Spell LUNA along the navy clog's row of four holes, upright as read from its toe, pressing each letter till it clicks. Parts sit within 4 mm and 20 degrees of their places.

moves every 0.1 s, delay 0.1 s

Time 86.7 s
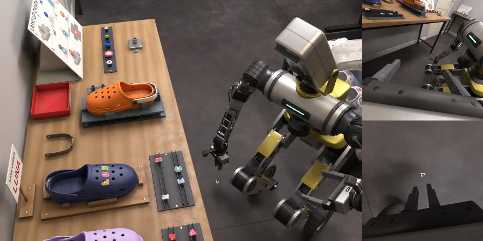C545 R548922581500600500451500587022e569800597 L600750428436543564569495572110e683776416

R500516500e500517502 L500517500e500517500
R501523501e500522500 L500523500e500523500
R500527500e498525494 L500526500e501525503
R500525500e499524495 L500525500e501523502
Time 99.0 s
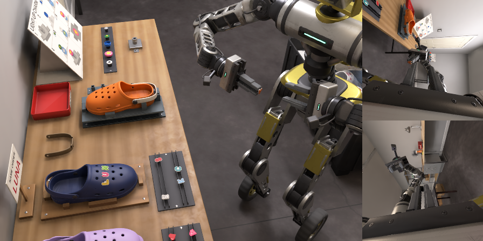C545 R559695478569504427486599492008e524706590 L570674453436522574506406533031e668697408

R501464472493501489500 L491502509509496494500
R500471478495501490500 L493502507507497495500
R500478484496500492500 L495501505505497497500
R499484488497500495500 L497500503504498498500
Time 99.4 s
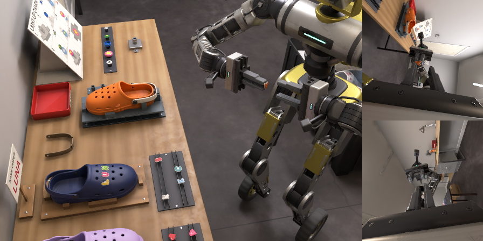C545 R559680466568486428502599483008e522713574 L566675457433518572496402521031e667698408

R500492494
R500498498500501499500 L499500501
hold
L500500500
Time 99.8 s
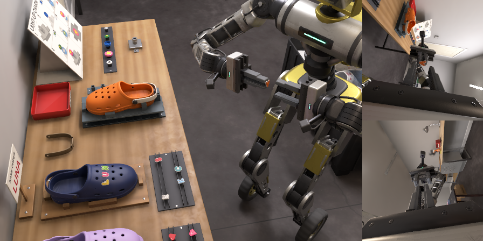C545 R559677464567483428506598482008e521715570 L566675457433517572495402518031e666698408

hold
hold
B503500497
B509500487
B519500473
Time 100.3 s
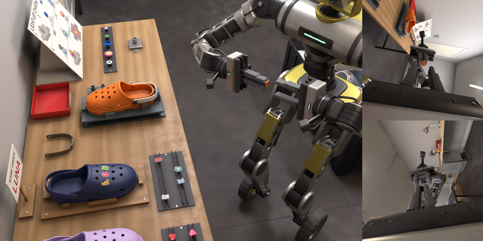C545 R558677464566483427505598481008e521715571 L564675457434517573495402519031e664698406

B529499459
R498500500 L498501500 B537498447
B544497438
B548497431
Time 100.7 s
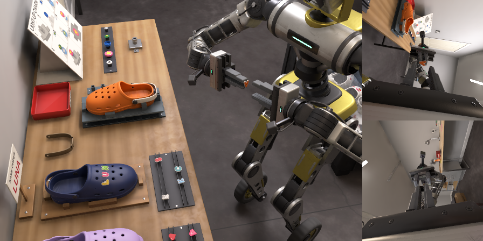C545 R541677464556483419503598481008e519715574 L546675457443517581497402519031e644698396

B551497427
B551497426
B550496428
B546497433
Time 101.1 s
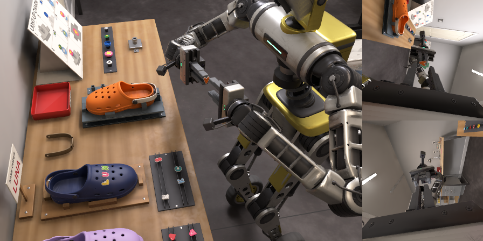C545 R513677470537483409499598481008e515714582 L516675462462517591501402519031e599698381

R500500501 B540498441
R501500500 B533498452
B525499464
B515499478
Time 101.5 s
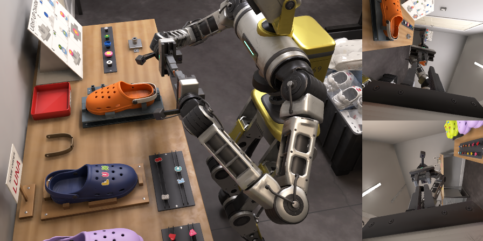C545 R492677479522483404496598481008e514715589 L495675470478517596504402519031e560698377

hold
R502499499 L502499499
hold
hold
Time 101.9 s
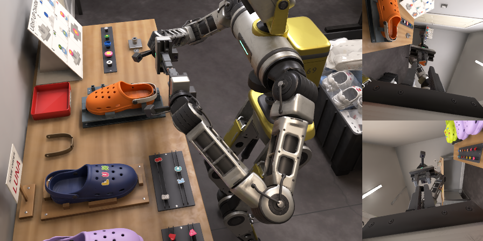C545 R490677480519483403495598481008e513715591 L492675471480517597505402519031e552698377

hold
hold
L500500501
L499501504
L499502508
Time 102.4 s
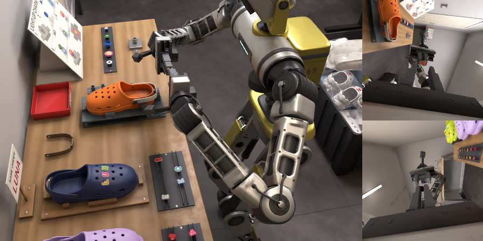C545 R490677480519483403495598481008e513715591 L492675472480517597505402519031e552698377

L499502511500501499500
L499502511
L498502510
L498502509
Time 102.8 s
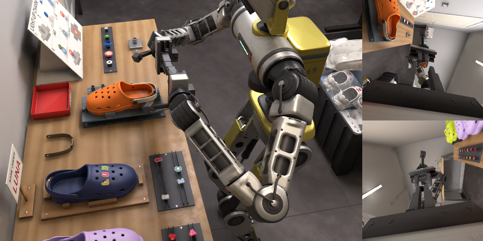C545 R490677480519483403495598481008e513715591 L491676476481517597504402518031e549699378

L499501508
L499501506
L499501505
L499501503
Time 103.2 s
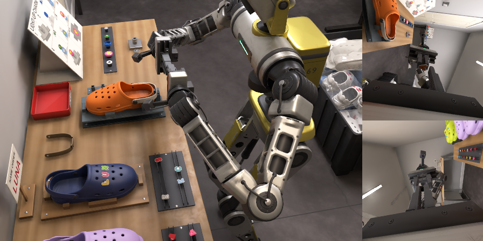C545 R490677480519483403495598481008e513715591 L491677479481517597504402518031e546700380

hold
L500500500
L500500500500500500487
hold
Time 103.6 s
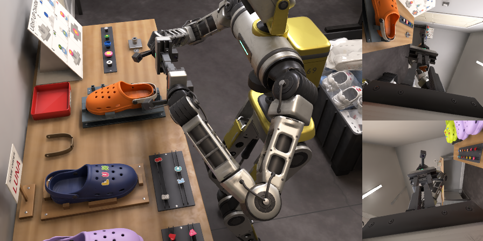C545 R490677480519483403495598481008e513715591 L490677480481517597504402518031e546700380

hold
L500500500
hold
hold
R500500500500500500519
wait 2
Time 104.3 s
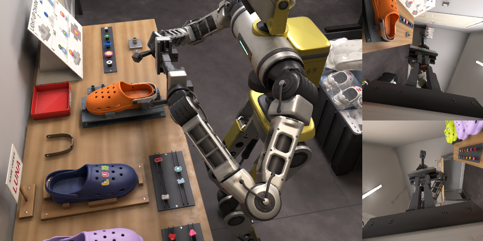C545 R490677480519483403495598482013e513715591 L490677480481517597504402518020e545700380

hold
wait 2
R499501505
R497503514
R495504526 L498501499498501501500
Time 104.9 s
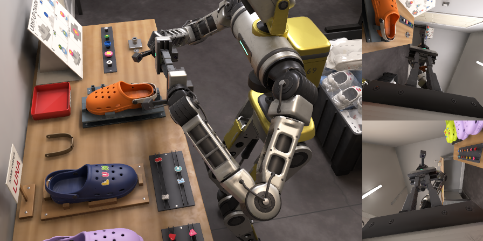C545 R490677482519483403495598482027e515714592 L490677480481517597504402518020e545700380

R496504536 L493504497494504503500
R499502542 L486508495489507506500
R504498543 L481511493483509508500
R509494540 L478513491480511510500
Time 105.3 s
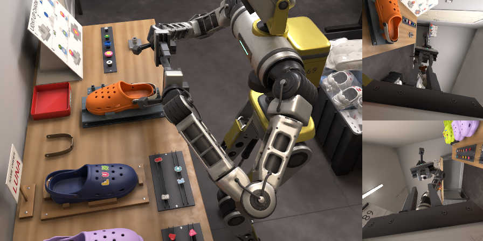C545 R488679498519483403495598482027e526711603 L486679478487528595512405529020e538697382

R512492536 L476514489479512511500
R510493529 L475515489478512511500
R508495519 L476516489478512511500
R505497511 L477516489478513511500
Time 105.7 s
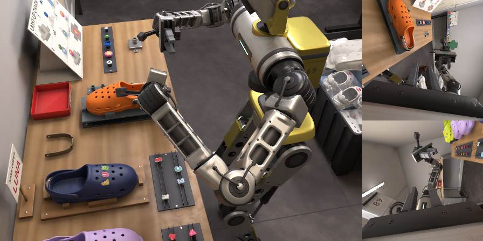C545 R493676512519483403495598482027e536705610 L476686474496555583534422553020e525689388

L477516488478513510500
L477517488478513510500
L478518487478513509500
L479519487477513508500
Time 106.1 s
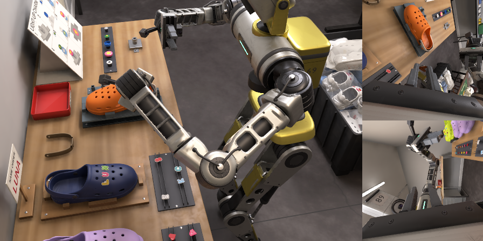C545 R494675514519483403495598482027e537705610 L466693468501579561556449565020e515680395

L479519486477513507500
L480520486478514506500
L482521485478514505500
L483522485477514504500
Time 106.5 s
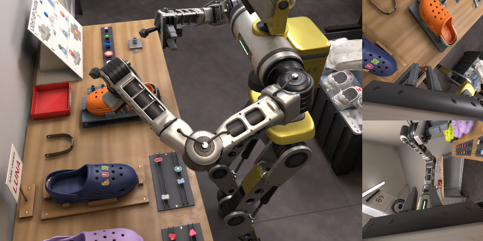C545 R494675514519483403495598482027e537705610 L457702462502595532573477564020e508673403

L483522485477515503500
L484522485477515502500
L485523484477514501500
L485523484477514501500
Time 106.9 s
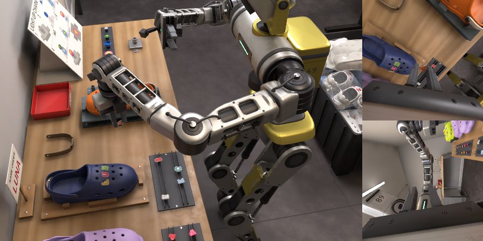C545 R494675514519483403495598482027e537705610 L450711456502600497587500550020e503669413

L485524484478514501500
L486524484478514501500
L487524484478514501500
L488522485479513501500
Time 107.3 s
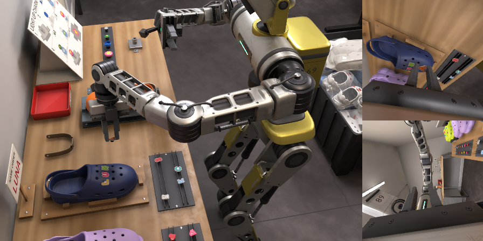C545 R494675514519483403495598482027e537705610 L444722449497593464595514528020e500670422

L490518488482511501500
L492514491487509501500
L495510493491506500500
L497506495494503500500
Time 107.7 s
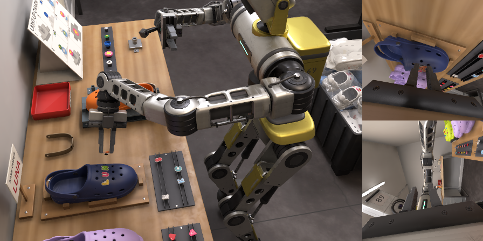C545 R494675514519483403495598482027e537705610 L440729444489582444598519509020e499672428

L499503499
hold
hold
hold
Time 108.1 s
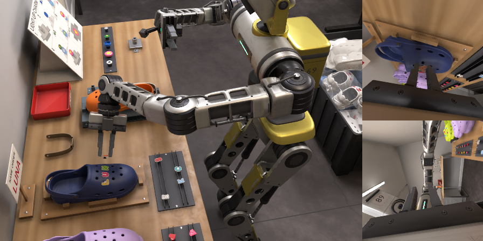C545 R494675514519483403495598482027e537705610 L439730443488580441598520507020e499673428

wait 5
R500500501
hold
hold
hold
L499504497500501500500
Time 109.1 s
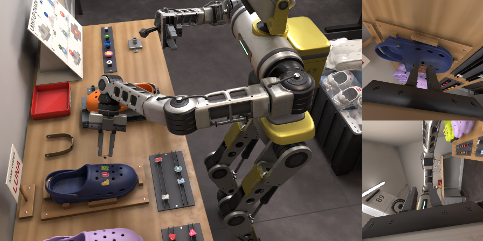C545 R494675514519483403495598482027e537705610 L439730443488580441598520507020e499672428

L498508495500501499500
L498510495
L499508496
L500505497501501500500
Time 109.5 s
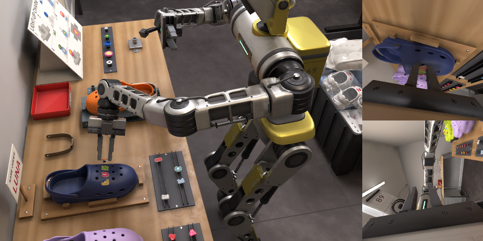C545 R494675514519483403495598482027e537705610 L439733441488580441598519506020e499674428

L500504497
L499503498500500500500
L499503498
hold
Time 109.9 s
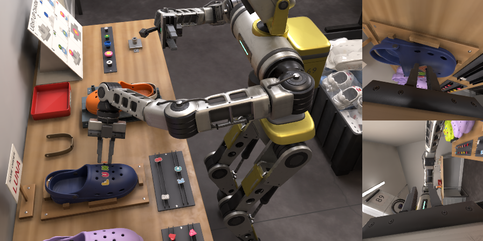C545 R494675514519483403495598482027e537705610 L438735440488580442598519506020e499675427

hold
hold
L500502499500500500490
L499504497500500500490
L499505496500500500490
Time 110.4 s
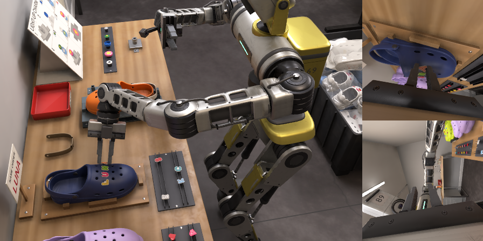C545 R494675514519483403495598482027e537705610 L438735440488580442598519506020e499675427

L499507495
L499509493
L499511492
hold
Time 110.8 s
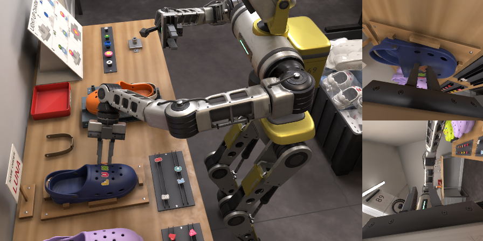C545 R494675514519483403495598481027e537705610 L438736440487580442598519505020e499675427

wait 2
L499506496
L500502499500500499510
L500501499500500499508
hold
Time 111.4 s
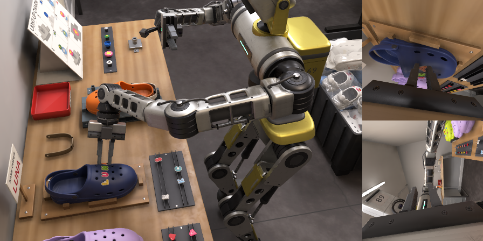C545 R493675514519483403495598482027e537705610 L438736439488580441598519505030e499675427

hold
L500499501
L503489505
L508479509501500501538
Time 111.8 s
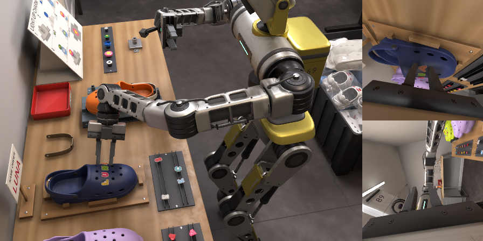C545 R493675514519483403495598482027e537705610 L439734440488580441598518505028e499674427

L516474503506501504500
L523474493510503507500
L527475486514504509500
L528476486520505512500
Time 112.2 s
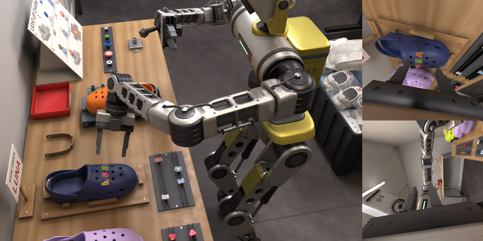C545 R494675514519483403495598482027e537705610 L448723439478586453596527504066e505668409

L526477488525506515500e545501431
L521481490524506515500
L515487493519505513500
L510492496513504509500
